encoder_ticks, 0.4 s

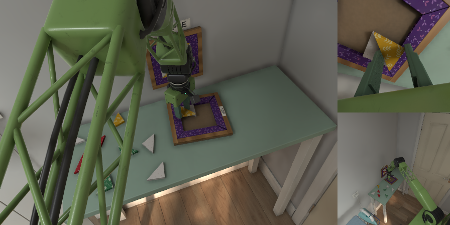R joints 11 65 80 0 35 -61, 989 -178 34, 0 0 -100, -77 64 0, 40. Torso joints 816. Base. Camera 333 -200 759, 67 8 -74, -2 -99 -12
2171,2788,2958,2048,2448,1351,40,816,0,0,2048

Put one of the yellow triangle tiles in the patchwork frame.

2175,2790,2956,2050,2445,1340,1,816,0,0,2048
